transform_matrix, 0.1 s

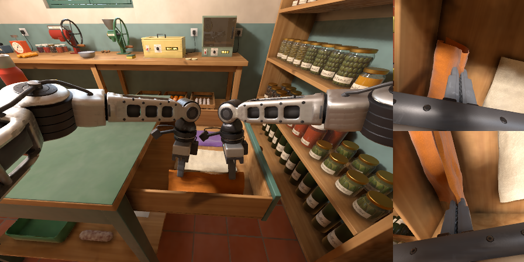R 437 -96 723, -28 -10 -95, 96 -2 -28, 2. L 438 72 723, -28 11 -95, 96 -1 -28, 2. Base. Head 3 36. Camera 128 4 1114, 81 4 -58, 5 -100 0
right matrix: -0.009 0.959 -0.283 0.437 0.995 -0.019 -0.096 -0.096 -0.097 -0.283 -0.954 0.723; gripper: 0.002
left matrix: 0.044 0.960 -0.278 0.438 0.994 -0.013 0.110 0.072 0.102 -0.281 -0.954 0.723; gripper: 0.002
base: 0.000 0.000 0.000
head: 0.050 0.620

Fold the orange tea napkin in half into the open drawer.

right matrix: -0.011 0.951 -0.309 0.448 0.995 -0.021 -0.099 -0.096 -0.101 -0.309 -0.946 0.710
left matrix: 0.046 0.952 -0.303 0.450 0.994 -0.013 0.108 0.073 0.099 -0.306 -0.947 0.711; gripper: 0.000
